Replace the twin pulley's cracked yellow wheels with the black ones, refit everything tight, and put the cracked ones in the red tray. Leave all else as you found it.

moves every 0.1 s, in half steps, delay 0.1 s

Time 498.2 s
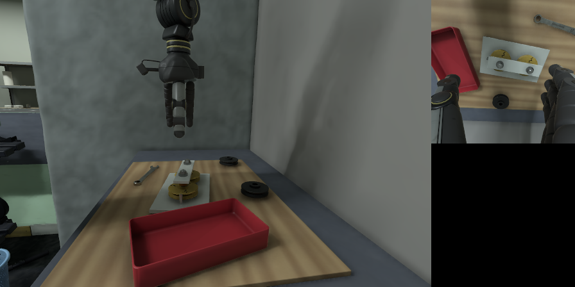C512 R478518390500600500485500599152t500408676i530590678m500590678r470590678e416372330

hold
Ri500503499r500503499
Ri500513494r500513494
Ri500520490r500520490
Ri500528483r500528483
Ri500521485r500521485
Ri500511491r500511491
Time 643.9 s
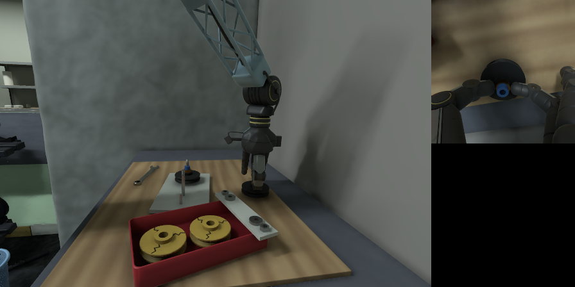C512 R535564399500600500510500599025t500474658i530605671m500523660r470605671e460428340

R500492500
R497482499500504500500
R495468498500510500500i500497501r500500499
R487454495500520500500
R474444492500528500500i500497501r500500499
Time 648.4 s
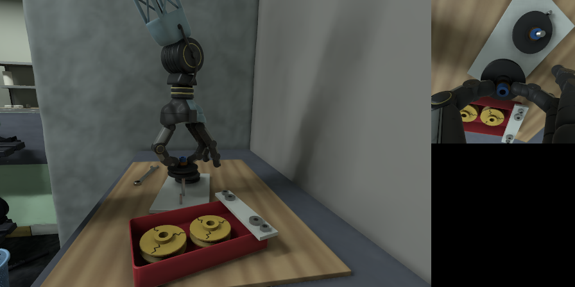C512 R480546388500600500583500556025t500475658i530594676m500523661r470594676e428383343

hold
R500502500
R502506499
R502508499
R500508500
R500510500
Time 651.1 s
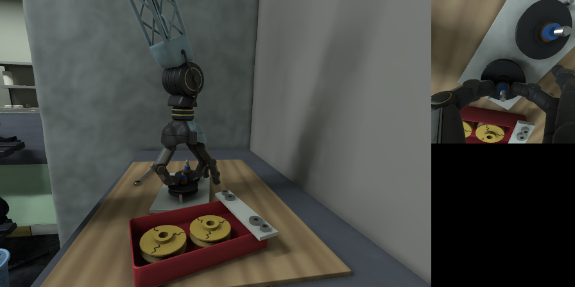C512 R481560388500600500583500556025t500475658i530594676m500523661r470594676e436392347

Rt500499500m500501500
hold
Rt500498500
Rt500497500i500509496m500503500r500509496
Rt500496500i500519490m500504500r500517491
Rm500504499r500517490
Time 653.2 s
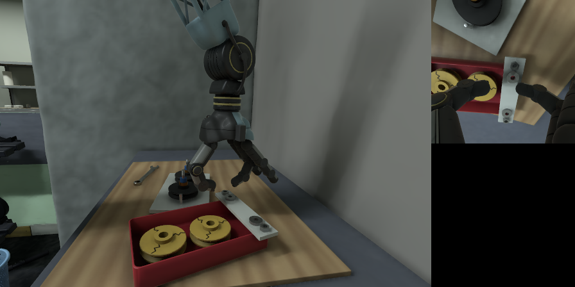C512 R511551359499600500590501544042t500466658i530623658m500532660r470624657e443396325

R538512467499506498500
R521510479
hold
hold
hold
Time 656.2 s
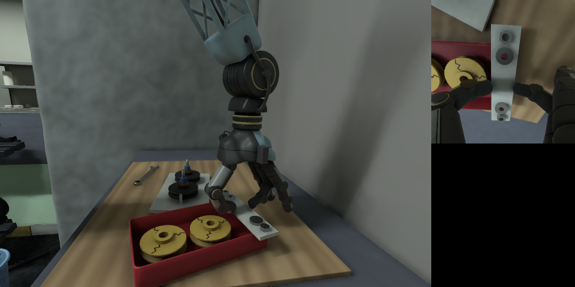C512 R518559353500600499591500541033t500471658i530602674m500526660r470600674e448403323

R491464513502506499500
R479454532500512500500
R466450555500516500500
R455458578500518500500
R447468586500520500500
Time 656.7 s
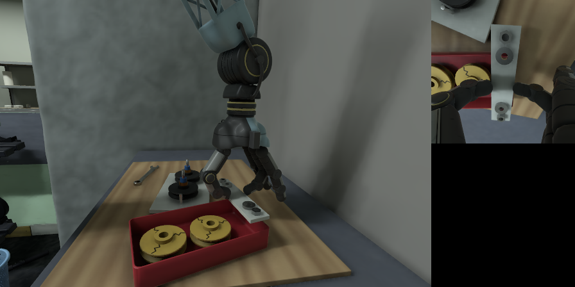C512 R513551361500600500595500533033t500471659i530602674m500526660r470597676e441395329

R444478590500522500500
R445482591500522500500
R445484591499520503500
R443486592499520503500
R445490587501520502500
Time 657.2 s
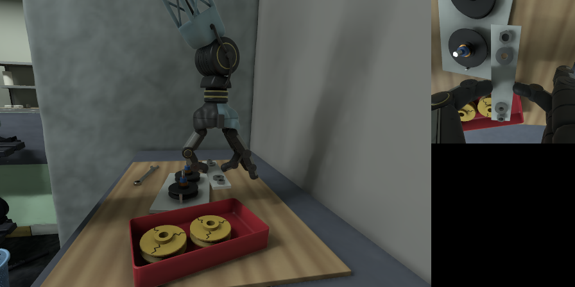C512 R500546384500600500599500515033t500471659i530602674m500526660r470597676e434390346

R451492580500518500500
R462492561500514500500
R473492546500510500500
R483494525
hold
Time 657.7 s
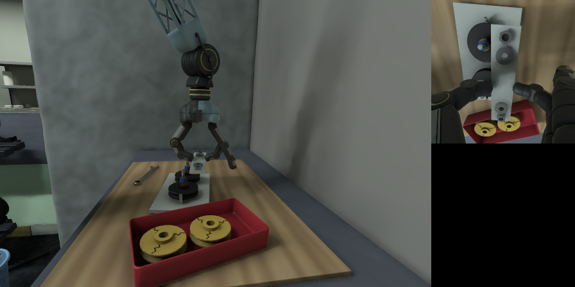C512 R490545400500600500600500501033t500471659i530602674m500526660r470597676e429388356

hold
hold
hold
R500496500500502500500
hold
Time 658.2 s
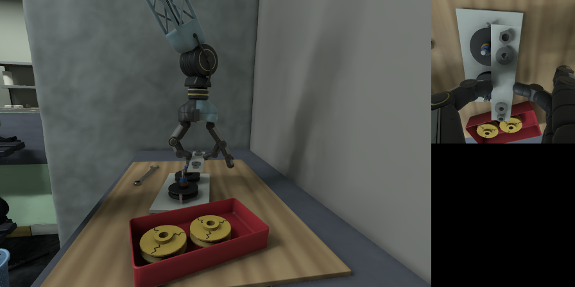C512 R490546401500600500600500501033t500471659i530602674m500526660r470597676e429388356

hold
R490496498
R479496498
R466498498
R462498498
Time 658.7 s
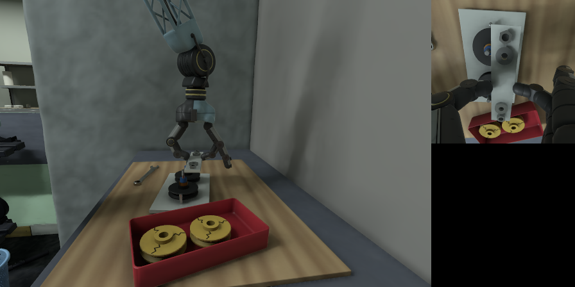C512 R486546401500600500600500501033t500471659i530602674m500526660r470597676e427387357

R463500497
R473500499
R485502500
R496502500
R499502498
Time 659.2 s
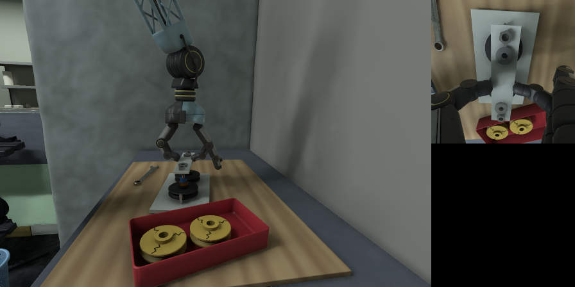C512 R481547401500600500600500501033t500471659i530602674m500526660r470597676e425385357

R500500500
R500500500
R500502500
hold
hold
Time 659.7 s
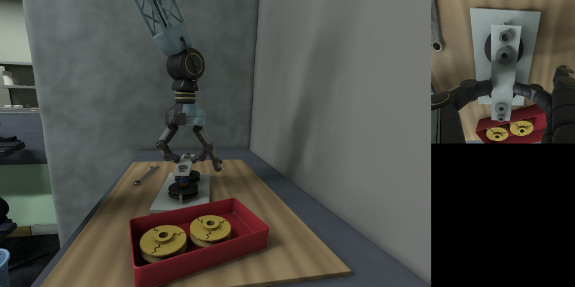C512 R481548401500600500600500501033t500471659i530602674m500526660r470597676e426386358

hold
R500502500
R499508498
R497512499
R497512499
R500512500
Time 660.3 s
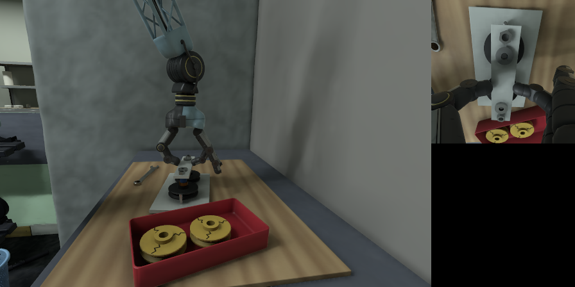C512 R480551401500600500600500501033t500471659i530602674m500526660r470597676e427388359

R500516500t500513494i500505497m500481491
R500512500t500504498i500502499m500493497
Rt500499500i500501500m500501500
hold
Rt500498500m500501500
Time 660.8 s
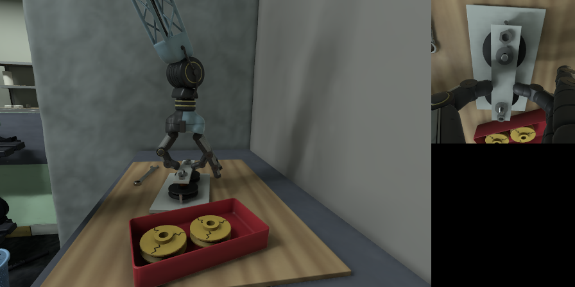C512 R481553401500600500600500501033t500470659i530603674m500527660r470597676e428389360

Rt500497500i500504498m500502500r500505497
Rt500495500i500513492m500505500r500515491
R499500498500498500500i500517488r500520487
Rt500498500i500515489r500516489
Ri500510492r500513490
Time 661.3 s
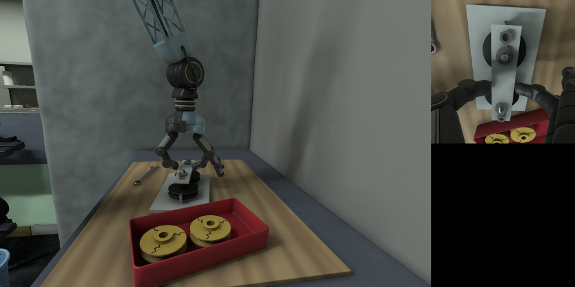C512 R480554401500600500600500501042t500466658i530616665m500531661r470613666e428389359

R501490502t500500499i500506495r500509493
R501476502500496500500i500504496
R500462515502490499500t500506500i500503497m500496500r500503497
R499458536500480500500t500509500m500492499
R499468564500474500500t500511500m500489499r500501499
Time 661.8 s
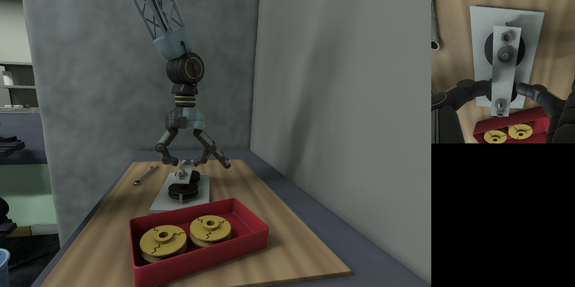C512 R481548403500600500600500506039t500468658i530624658m500530660r470624658e426386358

R499490584500468500500t500501499m500497499e508518523
R499506580500470500500t500504498i500495504m500491496r500496503
R500512562500478500500t500498500i500501500m500498500r500500501
R500508538500480500500t500502500i500501499m500497501
R499504516500476500500t500503501
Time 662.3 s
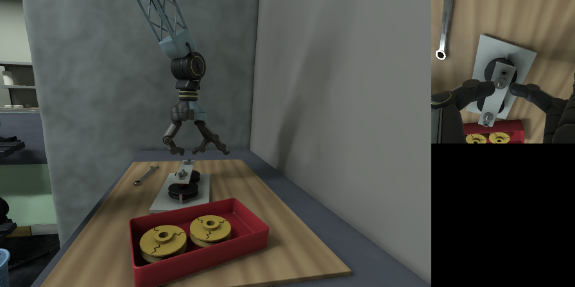C512 R481547420500600500596500529022t500474657i530623658m500520658r470623658e428391364

R501502502502452499500t500503499i500499501m500495499r500499501
R500498500502420499500t500509496i500494505m500486493r500493506
R497500499500398500500t500502500i500501500m500501501r500501500
R497500499500392500500
R497500499500392500500
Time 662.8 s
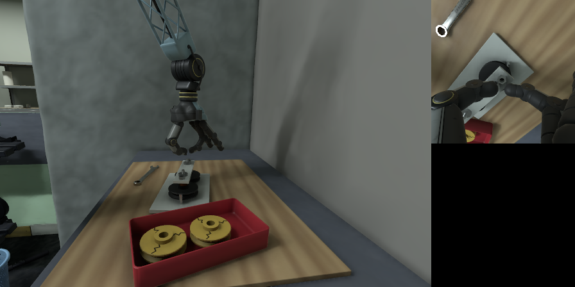C512 R480547421500600500562500578011t500480656i530622659m500514658r470622659e434394357

R499498498500392500500m500503501
R499500498500392500500e538524449
R499502498501394502500
R499502498501396502500
R499500498500396500500
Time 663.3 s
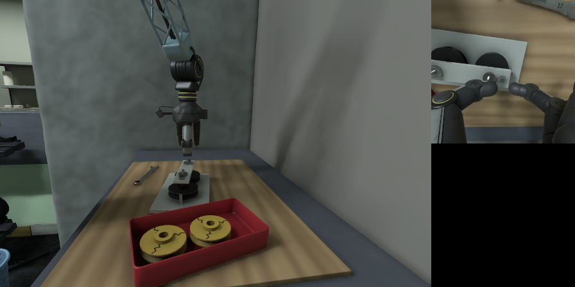C512 R480547421500600500473500596018t500478658i530624657m500519660r470624657e442399345

R497500499500396500500
R499500498500398500500
R501500497500400500500
R500500500500404500500
R500500500500426500500
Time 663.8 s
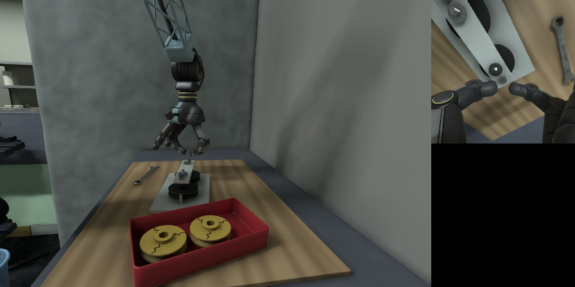C512 R480547420500600500408500539018t500478658i530624657m500520660r470624657e449406336

R500500500500454500500
R500500500500478500500
hold
hold
hold
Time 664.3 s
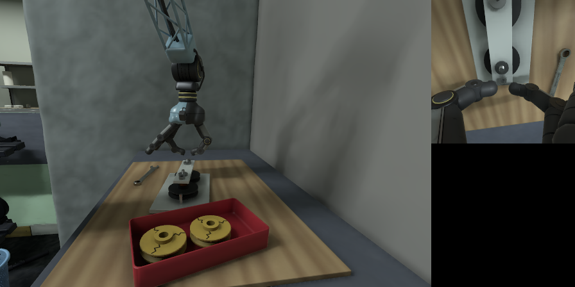C512 R480548420500600500401500510018t500478658i530624657m500520660r470624657e451408334

hold
R498508501e506508495
R498516501500502500500e508512498
R497522499
R498520501
hold
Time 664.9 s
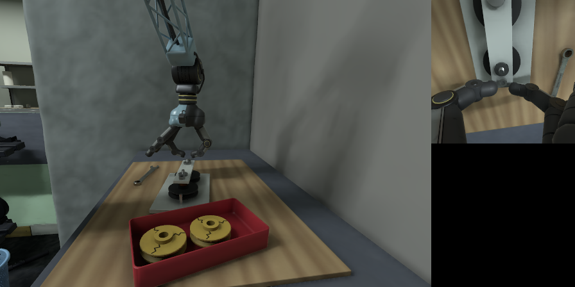C512 R480551420500600500401500511018t500478658i530624657m500520660r470624657e452410334

R502506499
hold
Rt500504500m500497500
R500498500t500506500m500495500
Rm500495500
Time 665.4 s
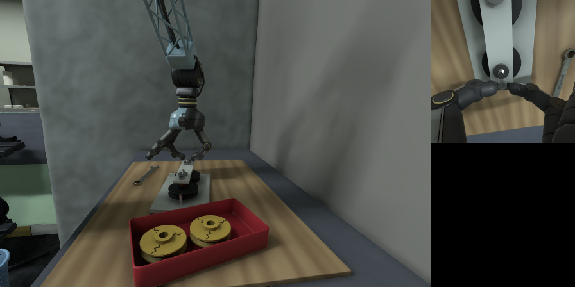C512 R480552420500600500401500511017t500479658i530624657m500519660r470624657e452411335

Rt500504500m500495500
Rt500503500m500495500
Rt500500499i500499500m500497498r500499501
Rt500502498i500495504m500494496r500495505
Rt500504496i500493506m500491494r500493506
Ri500492506r500493506
